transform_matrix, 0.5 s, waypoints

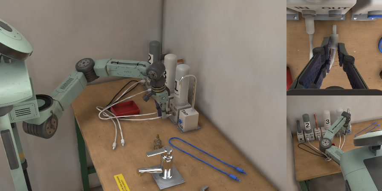R 790 -22 64, 18 0 -98, 0 -100 0, 13. Base. Camera 202 -1207 949, 33 80 -51, 93 -38 1
matrix: 0.984 -0.003 0.178 0.790 -0.002 -1.000 -0.002 -0.022 0.178 0.002 -0.984 0.064; gripper: 0.013
base: 0.000 0.000 0.000

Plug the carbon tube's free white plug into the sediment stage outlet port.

matrix: 0.982 -0.002 0.188 0.805 -0.002 -1.000 0.002 -0.023 0.188 -0.003 -0.982 0.064; gripper: 0.000
